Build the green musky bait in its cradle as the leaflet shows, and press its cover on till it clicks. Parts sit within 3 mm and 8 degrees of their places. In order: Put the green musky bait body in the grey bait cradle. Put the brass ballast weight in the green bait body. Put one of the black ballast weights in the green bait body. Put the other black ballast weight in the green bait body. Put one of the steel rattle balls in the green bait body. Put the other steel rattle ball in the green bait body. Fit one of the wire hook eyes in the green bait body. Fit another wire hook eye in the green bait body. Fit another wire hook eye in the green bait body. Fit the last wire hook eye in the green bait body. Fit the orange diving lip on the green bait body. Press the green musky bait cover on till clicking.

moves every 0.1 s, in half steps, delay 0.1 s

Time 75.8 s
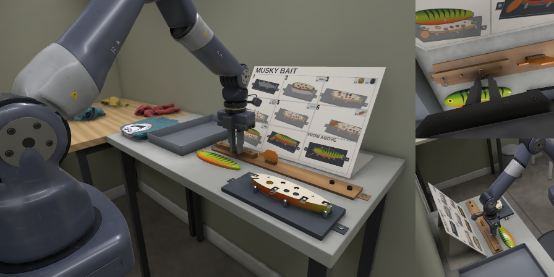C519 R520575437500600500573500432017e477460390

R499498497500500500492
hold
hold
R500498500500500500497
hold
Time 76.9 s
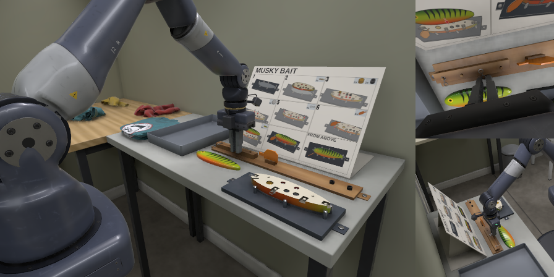C519 R520574437500600499573500432010e477460390

R520464448501484498500
R534468424500472500500
R541476407500462500500
R544482397500454500500
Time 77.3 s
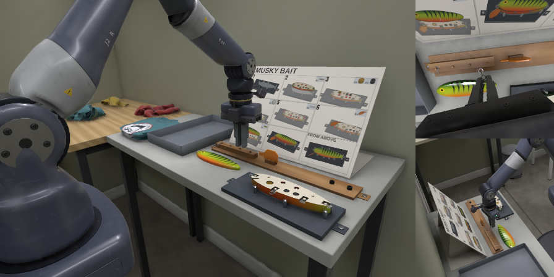C519 R524567428500600500581500441010e476454382

R546486396500450500500
R546490399498446499500
R546492396498442499500
R544496397498440499500
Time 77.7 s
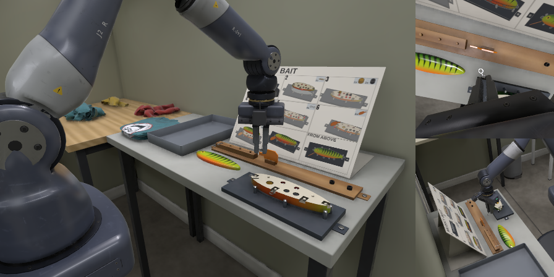C519 R534564406500600500597500474010e479450371

R544498397498440499500
R547498397498440499500
R546500399498442499500
R546502396498446499500
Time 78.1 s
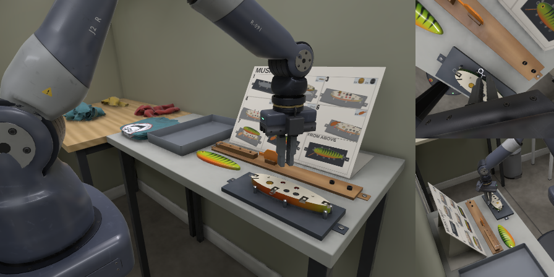C519 R544563384500600500598500518010e484449360

R543504399500452500500
R541508407500460500500
R538512415498468499500
R528514437498478499500
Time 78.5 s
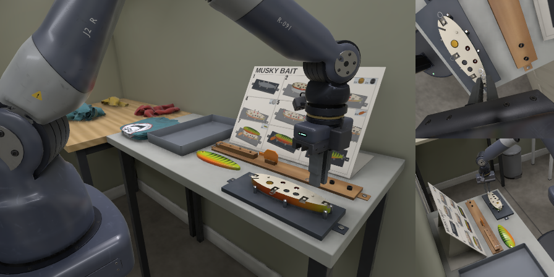C519 R554564362500600501586500551010e489452350

R516518462498488499500
R507520483
R502518494
R498510499500500500500
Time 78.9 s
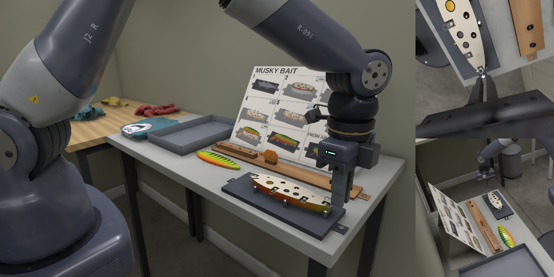C519 R558568353500600500580500560010e493455346

hold
hold
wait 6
R499498502
hold
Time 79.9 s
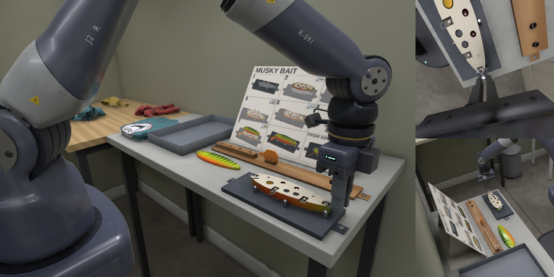C519 R558570353500600500580500560010e494455346

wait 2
R497502501
R497506501
R497508501
R499508502
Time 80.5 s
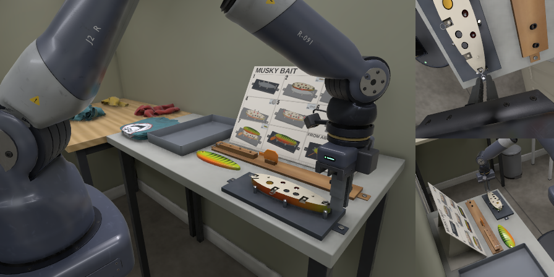C519 R558570353500600500580500560010e494456347

R499506502
R498504499
hold
R496502495
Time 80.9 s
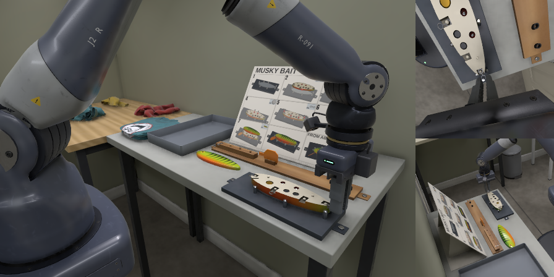C519 R558572353500600500580500560010e495456347

R495502497
hold
R496500502498500496500
R498500503494500494500
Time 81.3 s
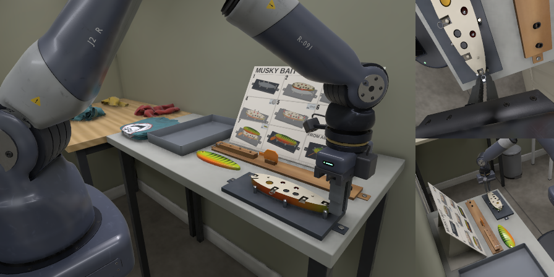C519 R557572353500600500580500560010e495456346

R498500503486500488500
R498498499477500480500
R498496499479500481500
R500498500488500489500
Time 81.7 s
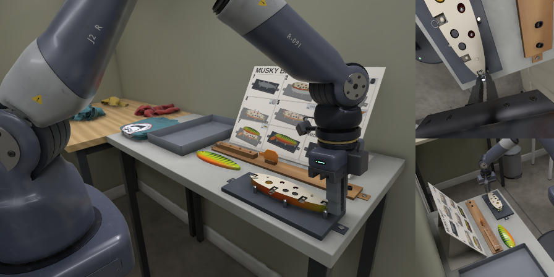C519 R557572353509599490580499560010e492454350

hold
hold
R498500499500500500506
hold
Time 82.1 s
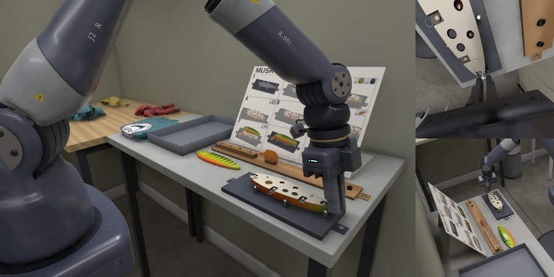C519 R557572353514598485580498560010e491454351

R498496499
R498486499
R496476502
R486472522502506501500
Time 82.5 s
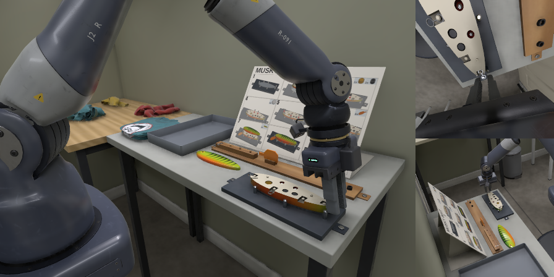C519 R557571353514598485580498560016e491453351

R474474545502512501500
R463478567502518501500
R453480584503526502500
R449486591505532503500
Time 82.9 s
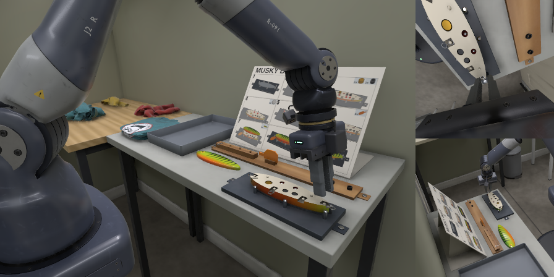C519 R553566362512598485584498554016e486450355

R448490593505534503500
R447492594507538504500
R447494597508542503500
R448496595508544503500
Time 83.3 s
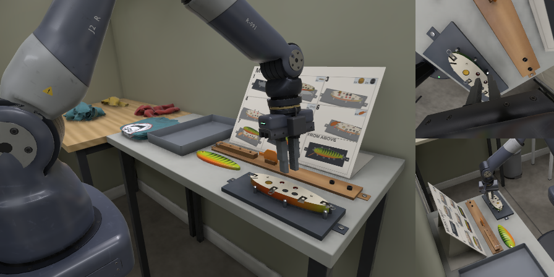C519 R542563382506599486595499530016e481449364

R448498595508544503500
R449498594509544501500
R449498594509544501500
R449500594507546500500
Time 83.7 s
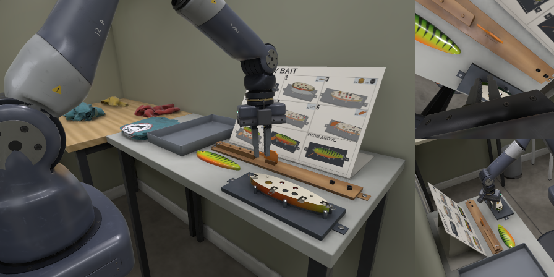C519 R531563403501599490600499498016e477449372

R448502595507546500500
R451502592507542500500
R449504594507540500500
R451506592508538498500
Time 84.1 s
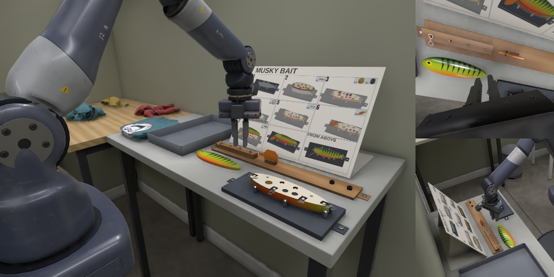C519 R520563424499600494594499465016e473452381

R451510592507536497500
R454512587506530499500
R461516577504522501500
R469520557503516499500
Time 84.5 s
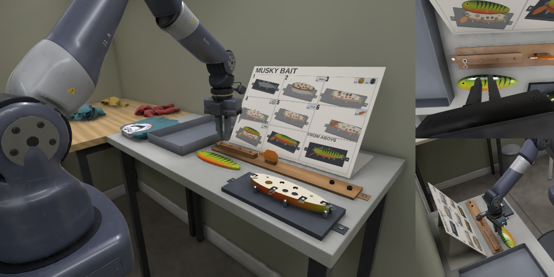C519 R510566444500600499582499442016e469456391

R479522539503510499500
R491518518503504499500
R498514503
hold
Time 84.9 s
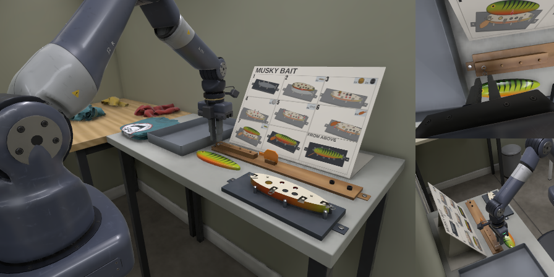C519 R505570454500600500576500436016e468460397

hold
R499498497
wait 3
R501498496
hold
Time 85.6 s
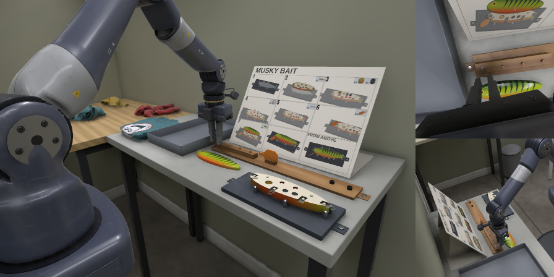C519 R505572454500600500577500436016e468461397

hold
R499498497
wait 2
R501506496
R502512497
R502514497
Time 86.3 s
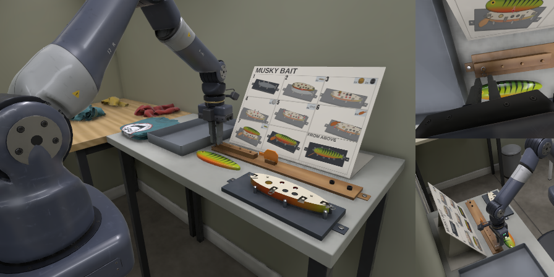C519 R505573453500600500577500436016e468461397

R501510498
R499506497
hold
hold
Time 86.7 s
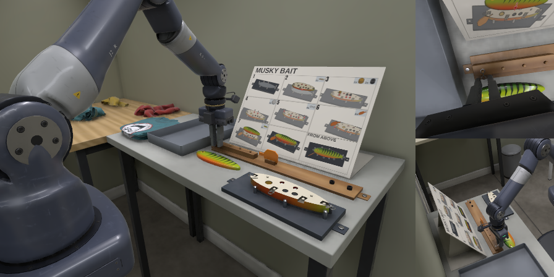C519 R506575453500600500577500436016e469462398

hold
R499498497500500500493
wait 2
R498498499500500500497
hold
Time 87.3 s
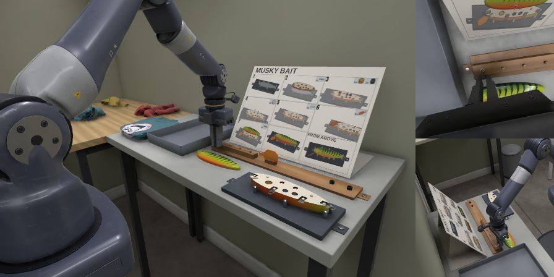C519 R506575453500600500577500436010e469462398

hold
hold
R501486498
R502472494
R509462472
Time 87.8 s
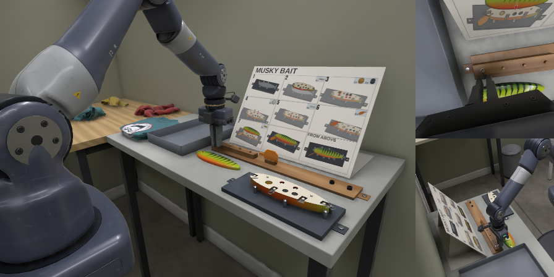C519 R506574453500600500577500436010e469462398

R518464447
R528468422
R533476407
R538482396
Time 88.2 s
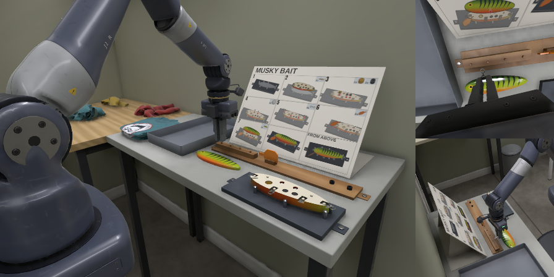C519 R509567444500600500577500436010e469455390

R538486396
R539490398
R539492398
R538494396
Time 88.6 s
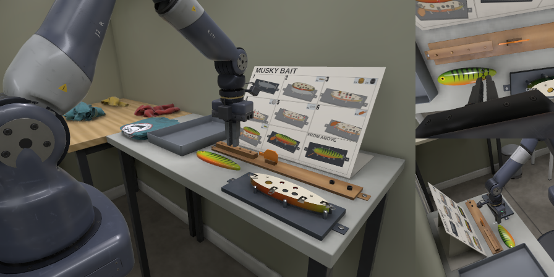C519 R517564422500600501577501436010e471449378

R537496397
R538498396
R538498396
R536500399
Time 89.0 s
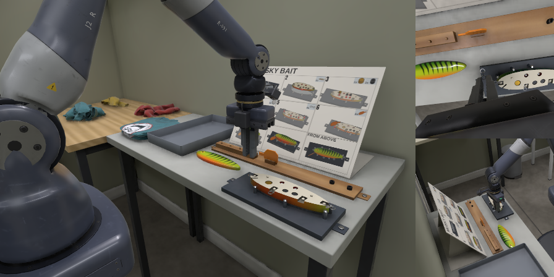C519 R526563399499600501577501436010e474445367

R537502397
R539504398
R540506397498502499500
R534508405
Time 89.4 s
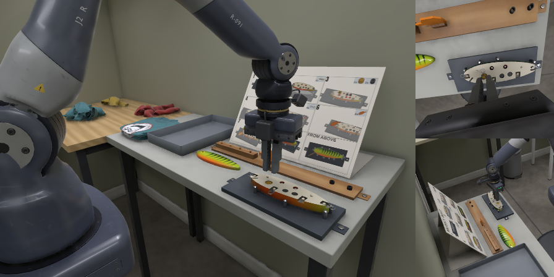C519 R534564378499600501577501436010e478445357

R530510419
R522516442
R512522465
R504520483
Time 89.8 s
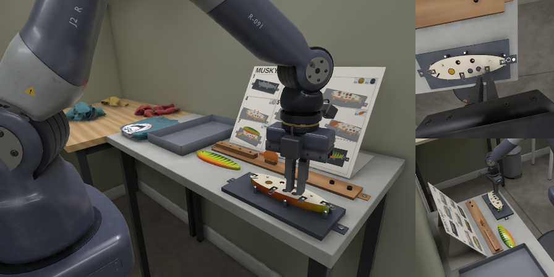C519 R540566360500600501576501435010e483446349

R501516496
R500508500
hold
hold
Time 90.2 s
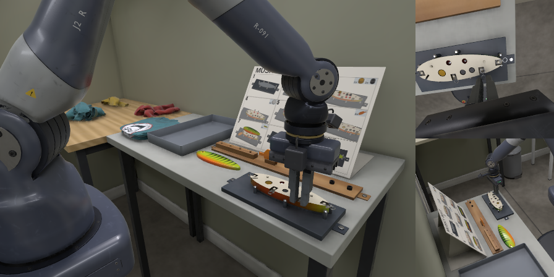C519 R541570358500600500576500435010e485448349

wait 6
R497500501
hold
hold
hold
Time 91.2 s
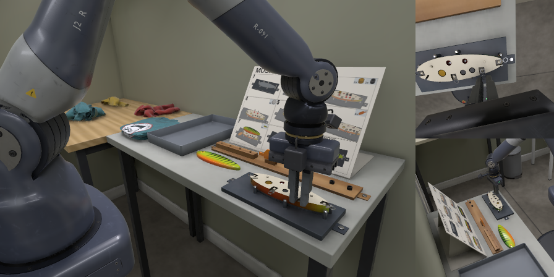C519 R541570358500600500576500435010e485448349

R499500502
R497504501
R497506501
R498508499
hold
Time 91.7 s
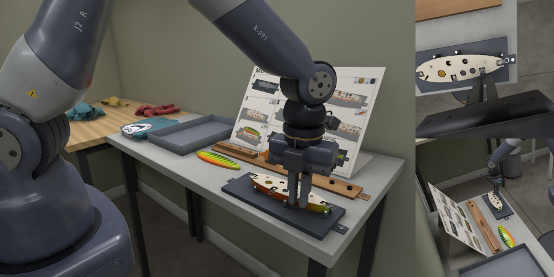C519 R541571359500600500576500435010e485448349

R498504499
R497502501501500498500
R496504502
hold
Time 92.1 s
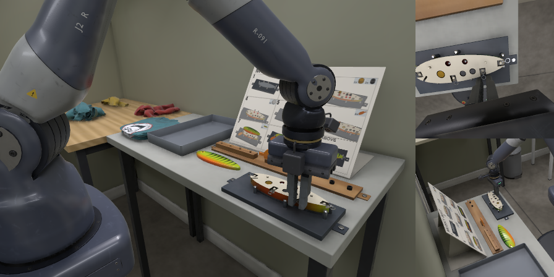C519 R540572359500600501576500435010e486449349

hold
R502500501498500503500
R503500499493500507500
R503500499487500513500
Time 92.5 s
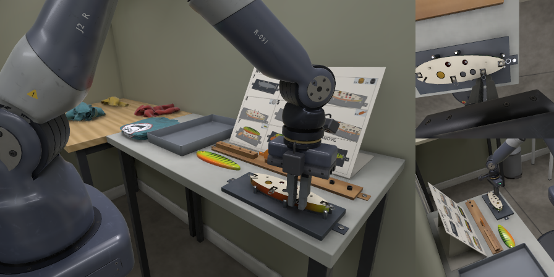C519 R541572359499600499576500435010e486449350

R498498499481500521500
R497498501483500522500
R498498499491500511500
hold
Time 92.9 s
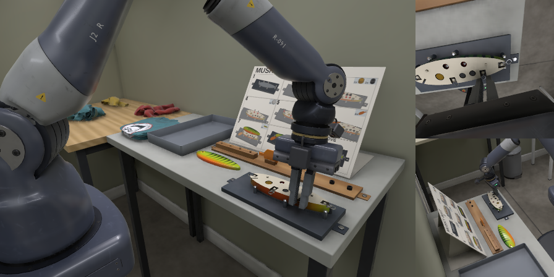C519 R541572359485598488576503435010e491454353

R498500499500500500500
hold
hold
R500500500500500500506
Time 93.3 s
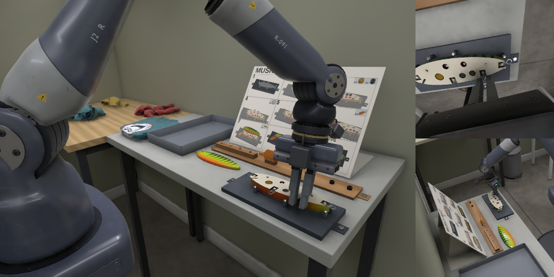C519 R541572359485598487576503435010e491454353

hold
hold
R498498499
R498492499
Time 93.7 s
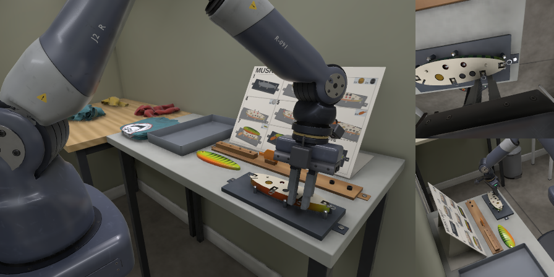C519 R541572359485598487576503435016e491454353

R498482499
R498472511501494498500
R499464533501482498500
R499466559504466498500
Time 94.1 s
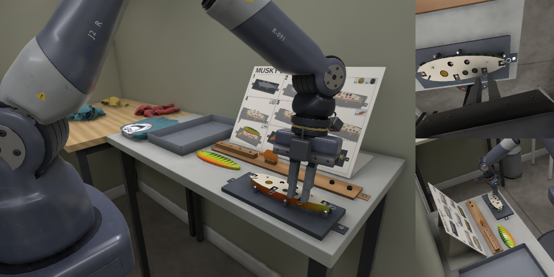C519 R541568361486598487578503438016e489452353

R502472583505450496500
R503478596508436496500
R503486596509430494500
R503490593511428495500
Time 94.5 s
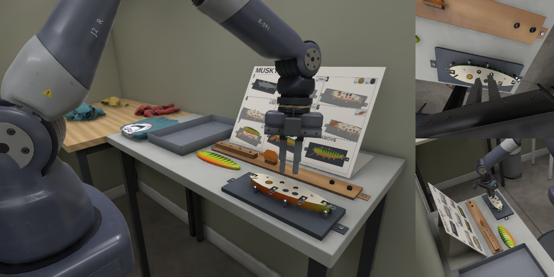C519 R542563379494599487596502473016e485451361

R502492595511424498500
R500496594510426499500
R501498597512426501500
R501500599511430502500
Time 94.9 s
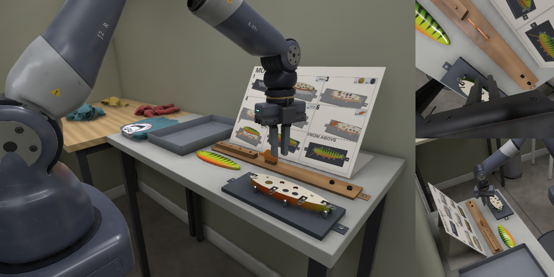C519 R542561399501600493596501528016e483452368

R499504595508440503500
R497506580506454502500
R498508561506470502500
R500512536504486501500
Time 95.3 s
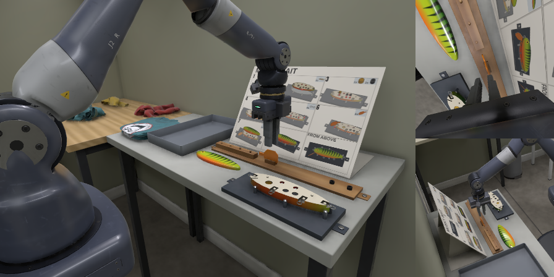C519 R542563419500600499577500564016e484457377

R499514512
R499512502500498500500
hold
R499500497
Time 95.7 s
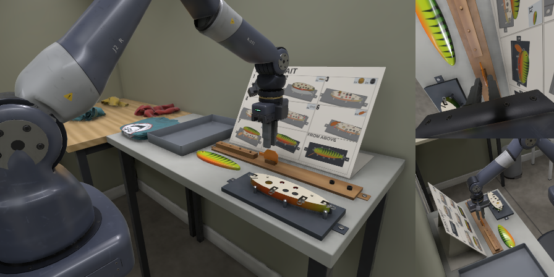C519 R543565422500600500574500567016e485460380

hold
hold
hold
R497510498
R495522497
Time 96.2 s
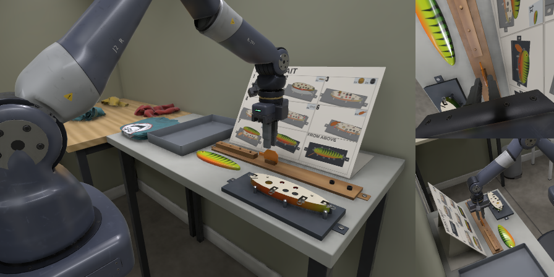C519 R543565422500600500574500567016e485460380

R497528498
R498522499
R498512499
hold
